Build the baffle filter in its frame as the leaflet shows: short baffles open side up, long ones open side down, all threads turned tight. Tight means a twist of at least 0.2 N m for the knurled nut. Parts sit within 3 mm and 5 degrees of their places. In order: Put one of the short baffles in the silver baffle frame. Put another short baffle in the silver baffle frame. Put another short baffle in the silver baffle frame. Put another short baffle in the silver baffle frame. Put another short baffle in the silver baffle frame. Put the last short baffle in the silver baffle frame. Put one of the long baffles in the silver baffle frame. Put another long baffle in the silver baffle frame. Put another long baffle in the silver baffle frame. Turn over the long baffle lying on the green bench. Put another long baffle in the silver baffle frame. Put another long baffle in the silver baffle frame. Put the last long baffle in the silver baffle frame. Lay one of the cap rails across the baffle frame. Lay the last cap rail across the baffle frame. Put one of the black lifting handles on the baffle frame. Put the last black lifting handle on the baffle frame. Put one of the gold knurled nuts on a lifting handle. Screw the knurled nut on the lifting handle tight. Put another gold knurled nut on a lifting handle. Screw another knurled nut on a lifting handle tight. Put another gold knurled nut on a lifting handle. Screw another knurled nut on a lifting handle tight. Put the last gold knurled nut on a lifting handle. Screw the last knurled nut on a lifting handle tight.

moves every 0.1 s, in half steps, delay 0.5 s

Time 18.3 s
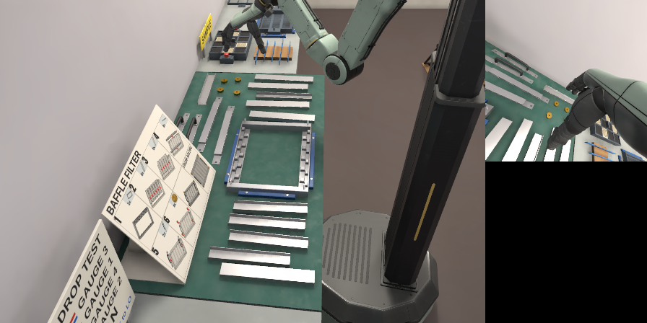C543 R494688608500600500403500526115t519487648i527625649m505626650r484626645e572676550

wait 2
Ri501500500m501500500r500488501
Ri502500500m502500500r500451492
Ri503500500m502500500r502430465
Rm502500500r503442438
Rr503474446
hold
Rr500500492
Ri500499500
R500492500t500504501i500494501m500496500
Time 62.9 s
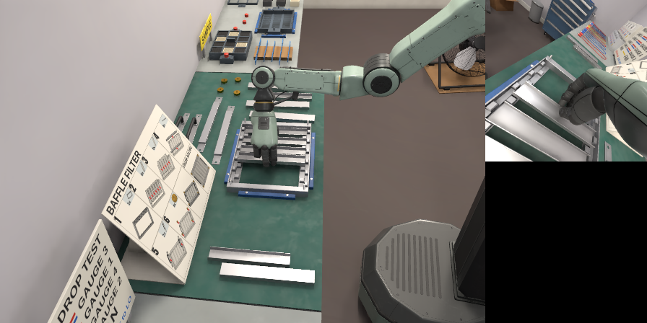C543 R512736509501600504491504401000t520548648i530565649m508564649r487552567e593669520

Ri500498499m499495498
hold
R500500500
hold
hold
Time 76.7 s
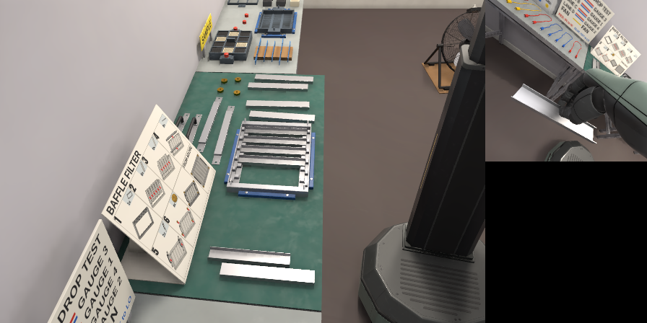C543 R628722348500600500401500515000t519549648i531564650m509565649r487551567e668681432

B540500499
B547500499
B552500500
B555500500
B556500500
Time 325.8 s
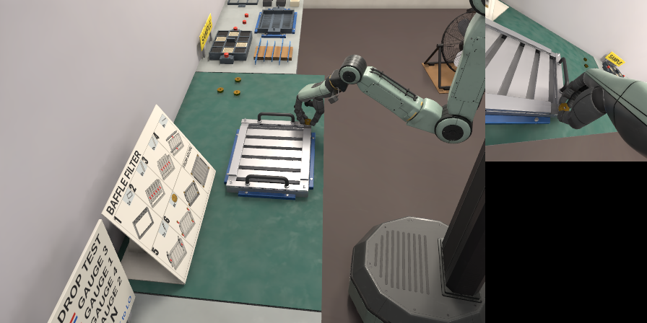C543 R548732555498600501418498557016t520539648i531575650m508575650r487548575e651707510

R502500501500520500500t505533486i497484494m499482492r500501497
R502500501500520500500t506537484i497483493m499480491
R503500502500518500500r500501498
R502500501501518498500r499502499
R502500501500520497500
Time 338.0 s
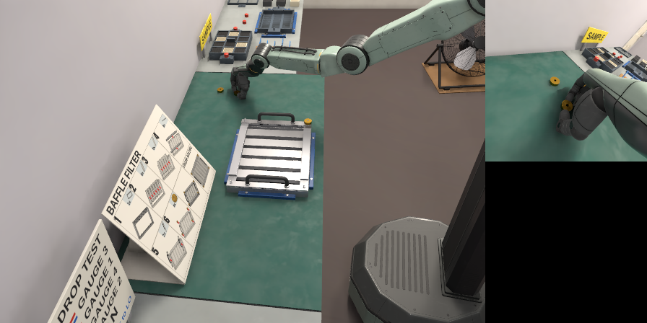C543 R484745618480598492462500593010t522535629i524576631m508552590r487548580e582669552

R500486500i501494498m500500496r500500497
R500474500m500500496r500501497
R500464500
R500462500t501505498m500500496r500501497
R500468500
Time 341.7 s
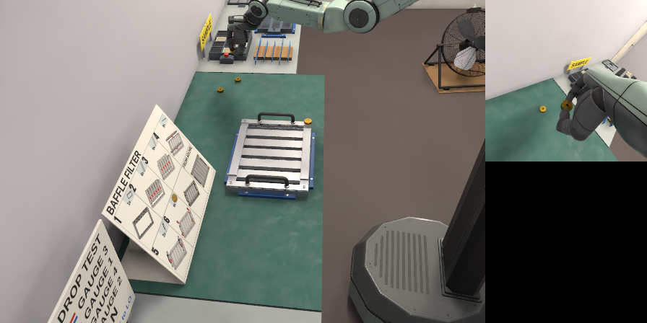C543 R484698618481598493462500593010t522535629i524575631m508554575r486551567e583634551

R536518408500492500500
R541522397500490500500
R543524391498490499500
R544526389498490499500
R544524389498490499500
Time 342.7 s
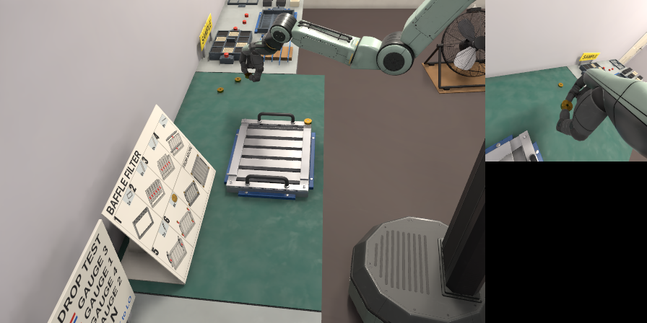C543 R498705581481598491453499588010t522535629i524575631m508554575r486551567e605657530

R544526389498490499500
R546524388498490499500
R546524388498488499500
R546524388498488499500
R544524389497490500500
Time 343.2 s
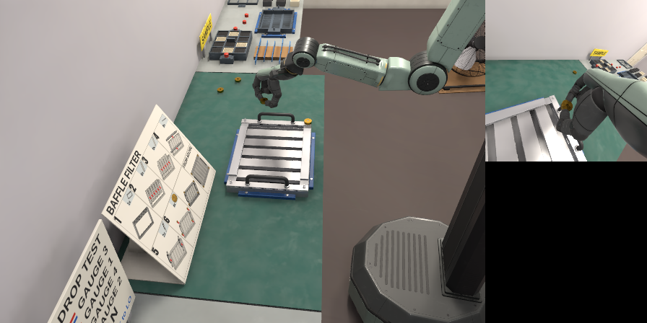C543 R511712550482598490445499583010t522535629i524575631m508554575r486551567e623666517

R544524389497490500500
R544524386498490499500
R544526389498490499500
R544528394497490498500
R538530405497490498500
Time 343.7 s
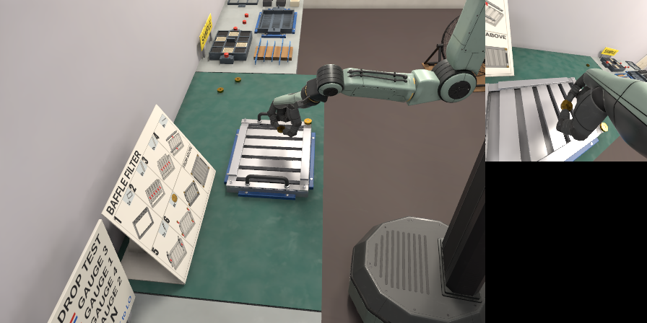C543 R523718519483598488437499578010t522535629i524575631m508554575r486551567e640669510

R531530422498492499500
R520532448498494499500
R510532473
R505522486
hold
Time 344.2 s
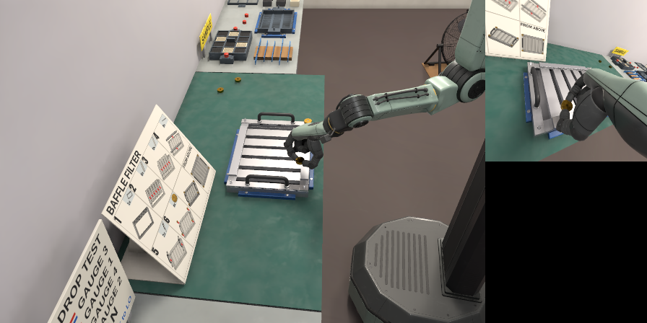C543 R535725489485598487431499572010t522535629i524575631m508554575r486551567e648670510

hold
hold
hold
R498500499497500500500
R496500499494498501500
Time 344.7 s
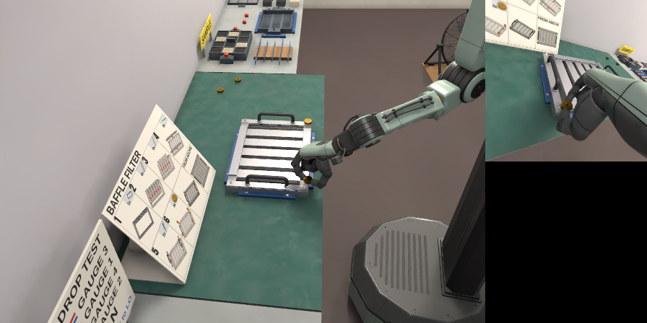C543 R539732479485598486428499570010t522535629i524575631m508554575r486551567e648670510

R494502498
R492502497
R491502496499500502500
R491502496
R493502495
R497504498
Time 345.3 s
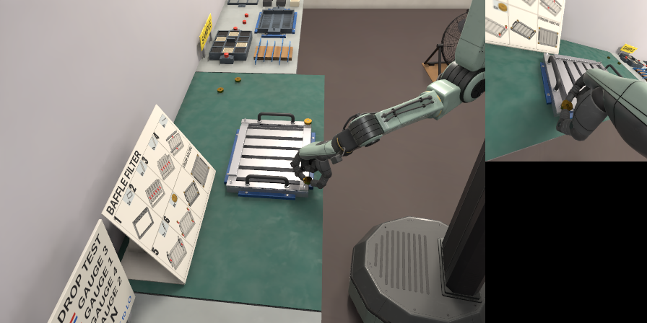C543 R539732478485598483428501569010t522535629i524575631m508554575r486551567e648670510

R500506500
R500506500
R500506500
R500508500
R500508500
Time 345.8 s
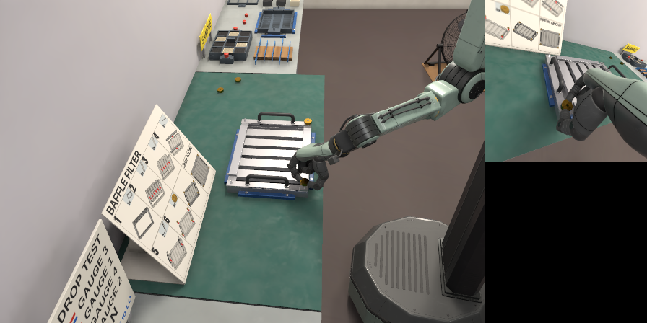C543 R537733477485597483428501569010t522535629i524575631m508554575r486551567e646670509

R500508500
R500506500500506500500
R501502498500520500500
R501500498500532500500
R502502497501536498500
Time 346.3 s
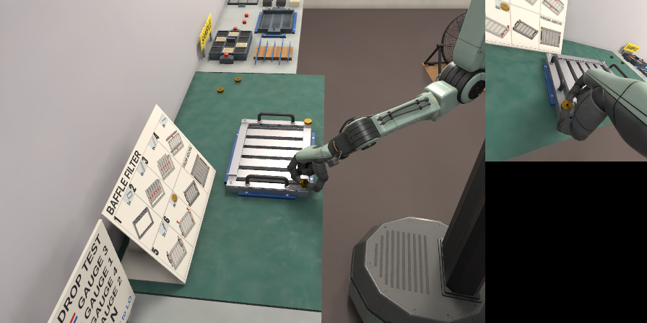C543 R537735477485597483428501569010t522535629i524575631m508554575r486551567e646670509

R502502497501536498500
R501500498500536500500
R501500498500536500500
R501500498500536497500
R501500498500532497500
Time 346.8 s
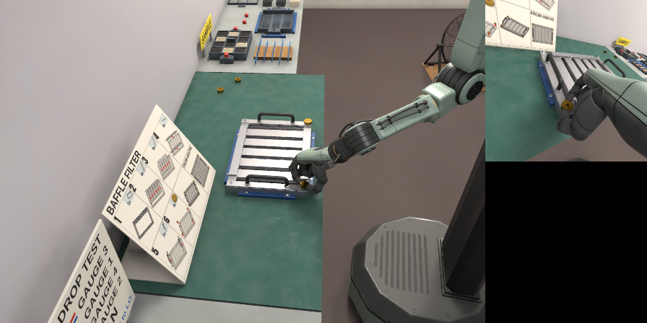C543 R537736477482597485438501578009t522536628i524575631m508554575r486551567e643669507

R501500498501526498500
R501500498501518498500t502505498
hold
hold
hold
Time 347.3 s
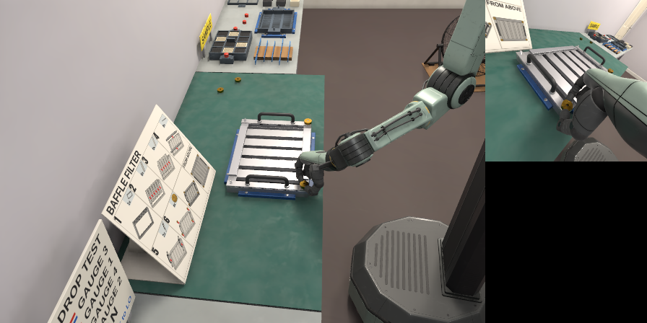C543 R537736477478597491469501595009t522536628i524575631m508554575r486551567e634668501

R498502499t500503499i500497499
R500502497t500501500i500499500
R500498497500496497500t500499500i500501500
R499494494501490496500
R500490493503484492500t500498500
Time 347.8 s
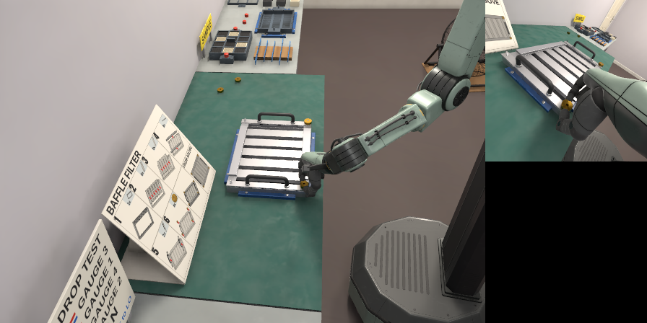C543 R537736477478597495482501598009t523536628i524575631m508554575r486551567e630667498

R502488494503478490500i500500499
R502486494503474490500t500496500i500502499
R503486492505474489500t500493501i500506498m500499506r500498505
R503488492507476490500t499490502i499509498m500498509r500497507
R502490494507476490500t498489505i498512501m500498509r500498509
R502492497506478492500t496490509i497511508m500500507r500499507
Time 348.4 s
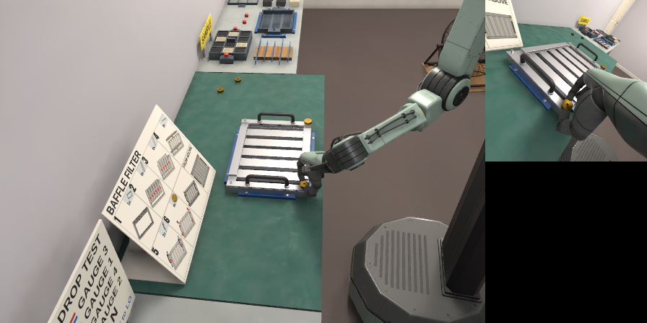C543 R537735477482598494475501597013t523534628i523579632m508554575r486551567e630667498

R504492498505482493500t496490514i498508514m500501505r500500505
R507496497505482493500t499492514i499504516
R505498496505484493500t502494509i500501510m500500502
R503500495503490495500t502498504i500502505r500500501
R503500492t502500501
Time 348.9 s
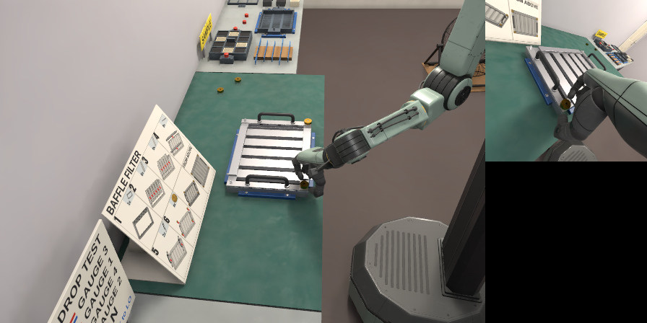C543 R538732475494600496453500588029t522523631i522590630m508552584r487548574e632668499

R505500486t501500500
R507500483
R514500490t498499500
R521500498
R525500496i500494500
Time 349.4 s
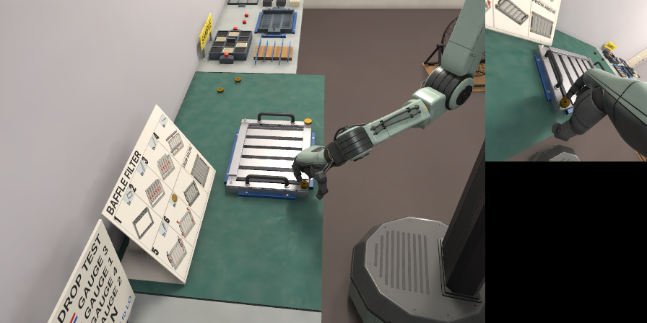C543 R540731474500600500440500580046t521511648i520600649m508552589r487548579e633668500

R526500491i500493500
R520500485i501491500
R514500480i502490500
R507500476i503490501
R500500473i503491501
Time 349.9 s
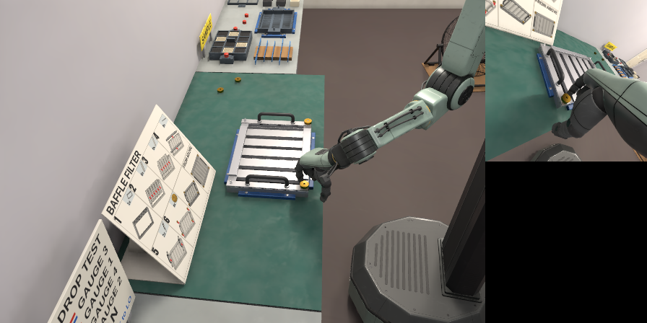C543 R543731472500600500440500580050t520510649i519607650m508552589r487548580e634668500

R491500474
R485500477i502499500
R482502487i500504500
R480500493i499505500
R478498499i499505500
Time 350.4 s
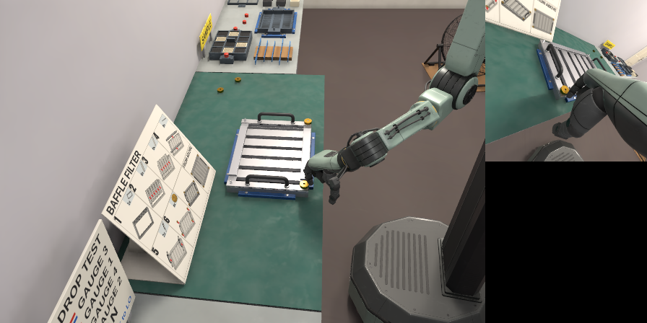C543 R548731468500600500441500581047t519510649i518601649m508552589r487548580e636668500

R478500507i499505500
R481500513
R486500520i499507500
R493500524
R501500526i498507499
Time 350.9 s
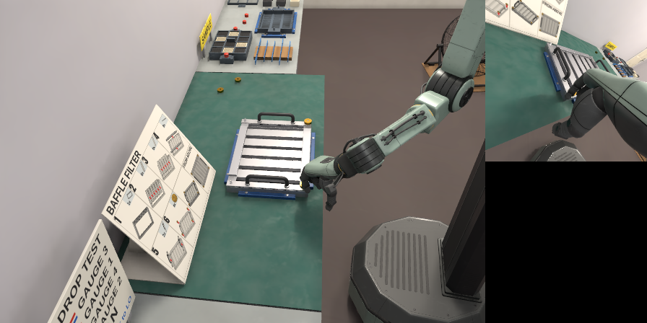C543 R544731463500600500440500580045t520510649i520598650m508552589r487548580e632667496

R509500526i498506499
R515500523
R522500518i497499500
R526502511i498497500
R526502501i499495500
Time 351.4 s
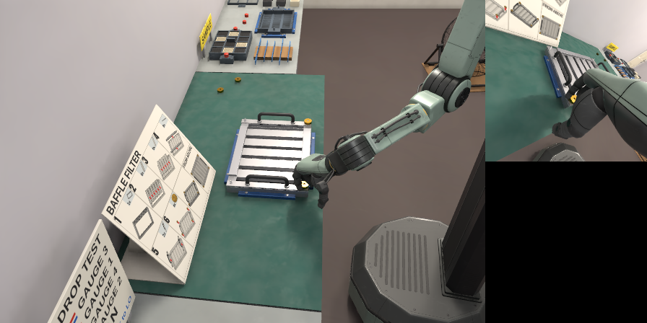C543 R539731466500600500440500580047t520510649i521600650m508552589r487548580e630667496

R525502493i500493500
R519500487i501492501
R516500482i501491501
R507500476i502490501
R500498473i503491501
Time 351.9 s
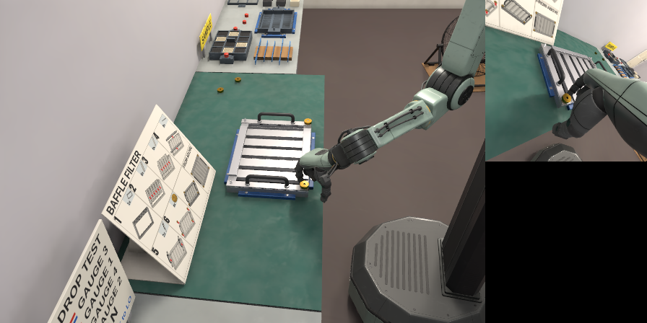C543 R543731471500600500440500580051t519510649i518609649m508552589r487548580e634668500

R493498473i503493500
R485500477
R482502484i501501500
R479500492i500505500
R478500499i499505500
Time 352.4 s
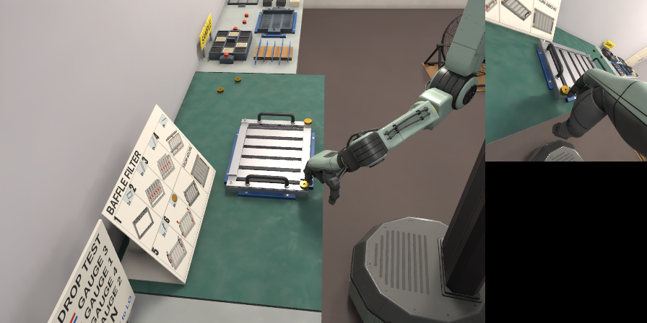C543 R548731469500600500441500581048t519510649i517603650m508552589r487548580e636668500

R481500506i499504500
R484500513i499505500
R484498518
R490498525i499508500
R500500527
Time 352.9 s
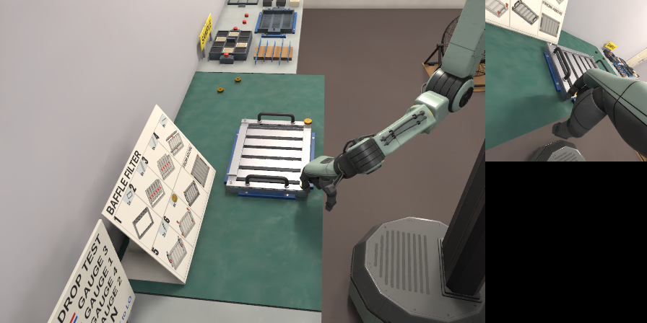C543 R544731463500600500440500580045t520510649i520598650m508552589r487548580e632667496

R509500526i498507499
R517502524i497505499
R522502518
R525500510i498497500
R526500501i499495501
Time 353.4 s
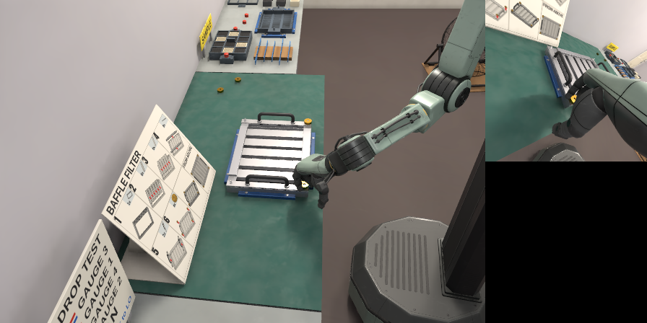C543 R539731466500600500440500580046t520510649i520599650m508552589r487548580e630667496

R523500495500500500500i500494501
R519500487i501492501
R514500480i502491500
R507500476i503491500
R500500473i503491500
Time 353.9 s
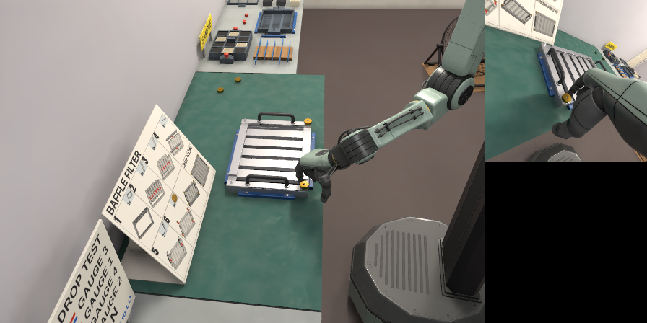C543 R543731471500600500440500580051t519510649i518609649m508552589r487548580e634668500

R490500473
R485500477i503498501
R482500484i502501501
R479500492i500503500
R478498499i499504500
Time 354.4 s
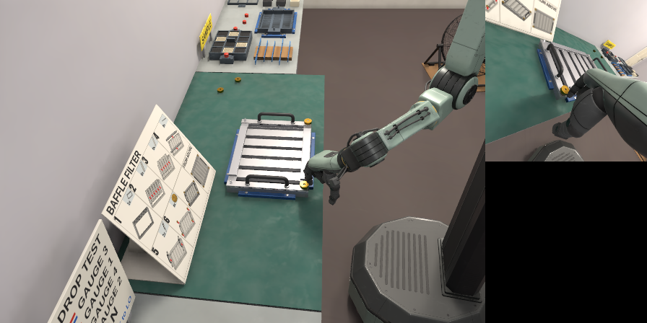C543 R548731469500600500441500580048t519510649i517603649m508552589r487548580e636668500

R479500505
R482500512i499504500
R484500518i499505500
R491500523i498507500
R500500527i498507499
